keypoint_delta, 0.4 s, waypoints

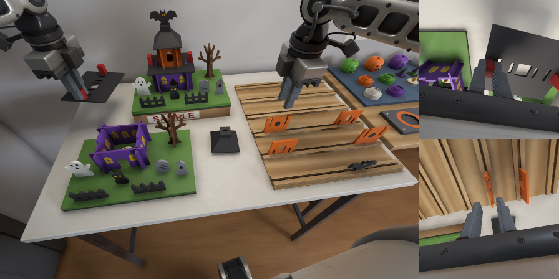R 193 306 388, 0 100 0, 14 0 -99, 24. L -335 303 412, 0 100 0, 9 0 100, 12. Base. Head -17 50. Camera 438, 0 77 64, 100 0 0

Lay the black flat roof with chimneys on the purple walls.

R500500500 L509437483506501486491501516
